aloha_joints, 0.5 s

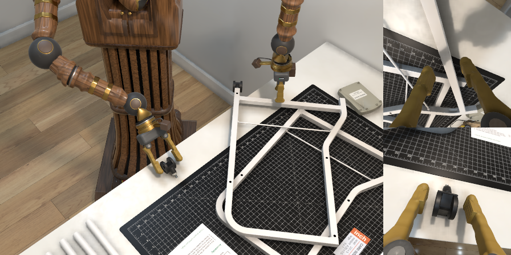R joints 68 0 72 73 20 36 72, 519 157 788, 55 51 -66, 68 -73 0, 60. L joints 138 42 -36 123 26 7 7, 232 518 832, 2 12 -99, -100 7 -1, 43. Torso joints 419. Camera 1299 252 1878, -65 -2 -76, -5 100 1
[2.408, 0.732, -0.633, 2.145, 0.455, 0.119, 0.117, 0.43, 1.181, 0.004, 1.250, 1.282, 0.350, 0.637, 1.258, 0.60, 0.419]

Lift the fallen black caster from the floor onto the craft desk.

[2.408, 0.733, -0.632, 2.145, 0.456, 0.119, 0.117, 0.43, 1.152, -0.088, 1.225, 1.081, 0.405, 0.526, 1.210, 0.60, 0.419]
